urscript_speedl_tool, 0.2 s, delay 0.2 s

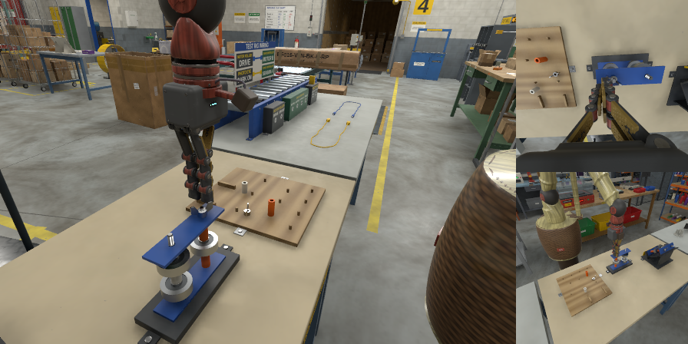R -87 245 409, -2 100 0, -44 0 -90, 0. Base. Camera 396, 1 45 89, 100 -3 0

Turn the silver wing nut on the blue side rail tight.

speedl(in_tool([0.001, 0.000, 0.002, 0.00, 0.00, 0.00]), a=5)
rq_move(254)
set_base([0.000, 0.000, 0.00])
